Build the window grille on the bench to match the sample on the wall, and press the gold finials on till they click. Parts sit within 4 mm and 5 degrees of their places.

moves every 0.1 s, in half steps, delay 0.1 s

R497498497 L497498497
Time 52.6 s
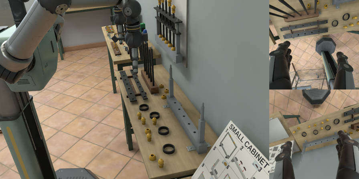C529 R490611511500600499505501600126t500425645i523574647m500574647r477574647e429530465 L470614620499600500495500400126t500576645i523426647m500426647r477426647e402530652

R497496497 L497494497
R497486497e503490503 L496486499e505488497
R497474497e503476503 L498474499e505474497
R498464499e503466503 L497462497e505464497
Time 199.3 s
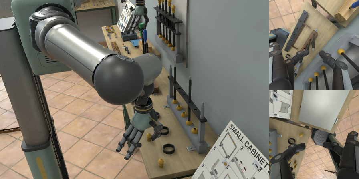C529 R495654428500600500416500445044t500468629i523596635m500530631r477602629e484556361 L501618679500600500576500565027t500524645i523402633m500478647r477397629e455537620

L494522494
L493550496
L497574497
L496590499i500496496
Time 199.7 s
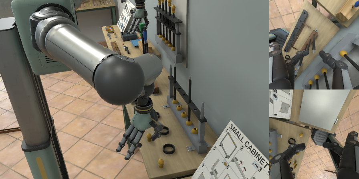C529 R495654428500600500416500445044t500468629i523596635m500530631r477602629e484556362 L501624678500600500576500565027t500524645i523403634m500478647r477397629e454539621

L499590497
L499570497
L497544497
L497522497i500496497
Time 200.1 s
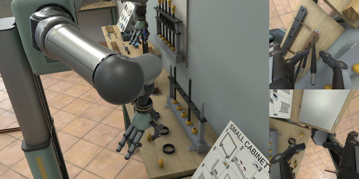C529 R496654429500600499416500445044t500468629i523596635m500530631r477602629e484556362 L501643679499600499576501565027t500524645i523403634m500478647r477397629e455550621

L497510495
hold
Li500496496
hold
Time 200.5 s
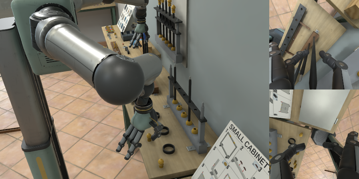C529 R495654428500600500416500445044t500468629i523596635m500530631r477602629e484556361 L501647678500600500576500565027t500524645i523401632m500478647r477397629e455552621

Li500496497
Lt500498500m500502500
L497500497t500495500i500497497m500505500
L497502497m500505500
Lt500495500m500505500
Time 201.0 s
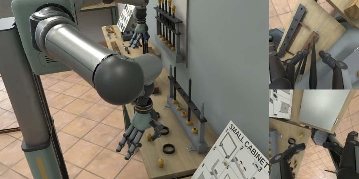C529 R495654428500600500416500445044t500468629i523596635m500530631r477602629e484556362 L501647678500600500576500565024t500522645i523398630m500480647r477397629e456552621

Lt500495500m500505500
Lt500495500m500505500
Lt500495500m500505500
Lt500495500m500506500
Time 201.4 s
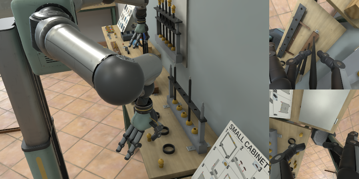C529 R495654428500600500416500445044t500468629i523596635m500530631r477602629e484556362 L501647678500600500576500565013t500517645i523398629m500486647r477397629e456552621

Lt500495500m500501499
Lt500495500m500500499
Lt500494497i500501501m500513494r500501501
Lt500483491i500505504m500531484r500505504
Lt500474483i500506505m500544470r500506505
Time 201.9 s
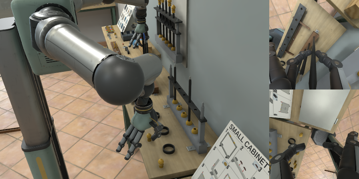C529 R495654428500600500416500445044t500468629i523596635m500530631r477602629e484556362 L501647678500600500576500565007t500512645i523398629m500487647r477397629e456552620

Lt500472482i500506505m500544468r500506505
Li500506505m500543469r500506505
Li500507505r500506505
Li500507505r500507505
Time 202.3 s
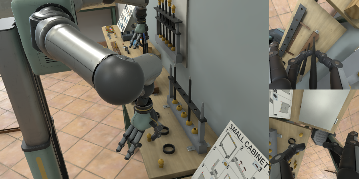C529 R495654428500600500417500445044t500468629i523596635m500530631r477602629e484556362 L501647678500600500576500565003t500511644i523404635m500489646r477404635e456552620

Li500507504r500507505
Li500507504r500504503
Li500507504r500504502
Li500507504r500501501
